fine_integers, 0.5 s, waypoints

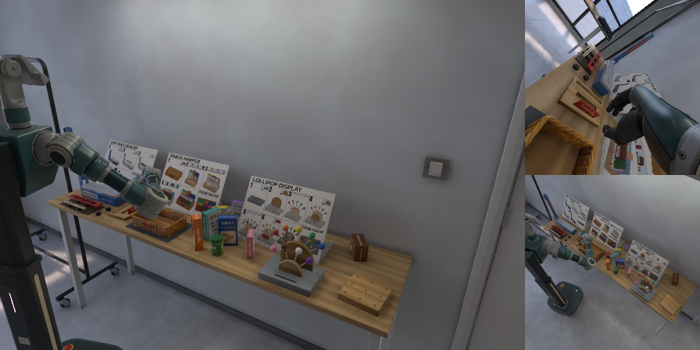R 521 -140 139, 40 14 -91, 31 91 28, 25, tips 15 27 124, 24 67 126, 6 67 126, -10 40 66, -22 39 59. Base. Camera -961 -1074 884, 91 19 -36, 20 -98 1
52057,-14002,13931,5120,26969,3055,2527,1532,2670,12411,2362,6698,12580,628,6695,12565,-983,4021,6594,-2159,3909,5940,0,0,0

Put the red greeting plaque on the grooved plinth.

55052,-7156,7100,2980,27823,2440,2561,1542,2641,12417,2360,6694,12581,626,6749,12531,-986,4016,6579,-2140,3910,5945,-3,-10,-3
